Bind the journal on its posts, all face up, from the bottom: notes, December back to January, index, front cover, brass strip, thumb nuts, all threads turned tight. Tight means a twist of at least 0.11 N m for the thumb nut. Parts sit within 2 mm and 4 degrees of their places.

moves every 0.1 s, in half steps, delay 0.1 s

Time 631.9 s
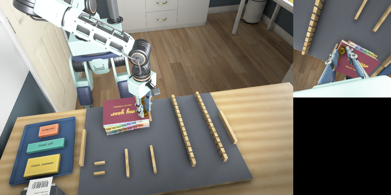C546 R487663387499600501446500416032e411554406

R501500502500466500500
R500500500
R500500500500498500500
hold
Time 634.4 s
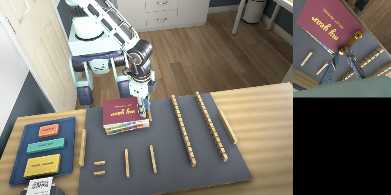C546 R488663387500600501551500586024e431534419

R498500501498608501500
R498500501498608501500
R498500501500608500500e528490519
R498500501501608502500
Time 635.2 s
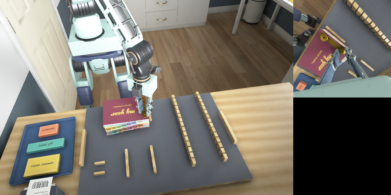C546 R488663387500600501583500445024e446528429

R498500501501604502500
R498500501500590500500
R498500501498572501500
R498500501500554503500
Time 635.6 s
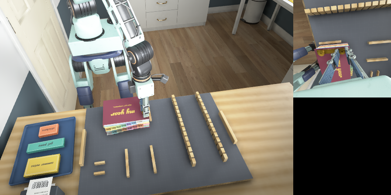C546 R488663387500600501523501403024e451527433

R498500501501542502500
R498500501500528500500
R498500501500518500500
R498500501500514500500
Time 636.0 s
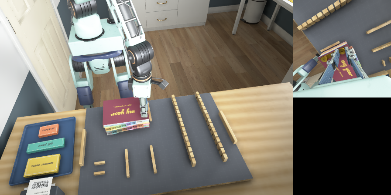C546 R487663387499600501491501400024e455527435

R500500500500498500500
hold
hold
hold
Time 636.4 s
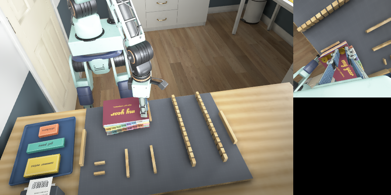C546 R487663387499600501489501401024e455527435

hold
R500500500500522500500
R500500500500540500514
R500500500500532500500
hold
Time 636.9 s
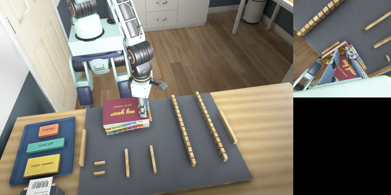C546 R487663387499600501475501403025e456527436

hold
R500496500
R500478500
R497452500500500500505
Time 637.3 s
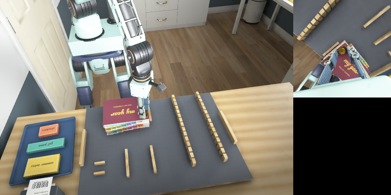C546 R487663387499600501470501405038e456527436

R485424503
R474404508500500500509
R467394509
R467398509501500502503
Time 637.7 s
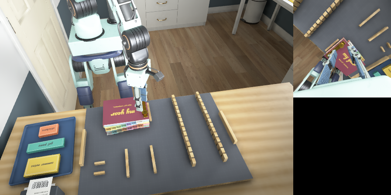C546 R485647388500600500470500405047e451519444

R473422507
R481446504
R491474501
hold
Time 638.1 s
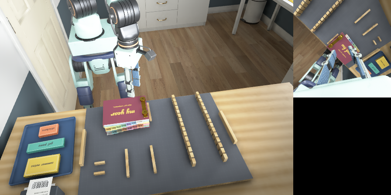C546 R479630389499600500470500405050e443511453

hold
hold
R500500500
hold
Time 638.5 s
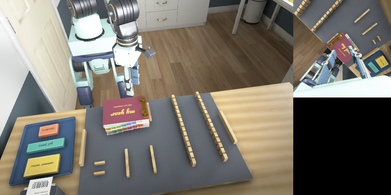C546 R479629389499600501470501405050e443511453

hold
hold
hold
hold
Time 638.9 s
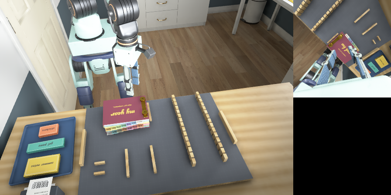C546 R479629389499600501470501405050e443511453

hold
hold
hold
hold
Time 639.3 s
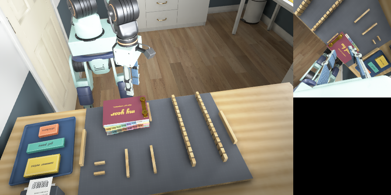C546 R479629389499600501470501405050e443511453

done
